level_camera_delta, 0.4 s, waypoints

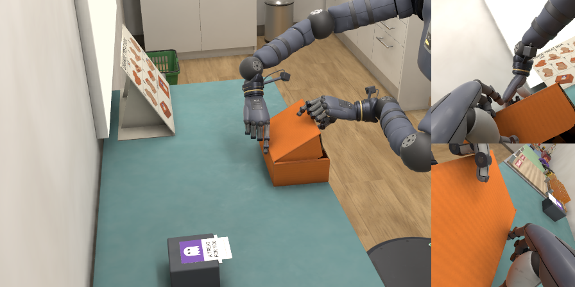R 105 883 1539, 0 100 0, 10 0 -100, 71, tips 15 -12 123, 15 105 123, 7 43 74, -10 40 66, -21 39 59. L 242 809 1526, -73 66 18, 68 73 7, 39, tips 15 -10 124, 15 -83 125, 7 -43 74, -10 -40 66, -21 -39 59. Base. Camera 952, -2 50 87, 100 4 0

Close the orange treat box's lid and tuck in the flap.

R501500500500500500494t504503500i501494502m500500500r500500500l500500500 L499506500500500501498t500498501i500500500m500500499r500500500l500500500 B500500500
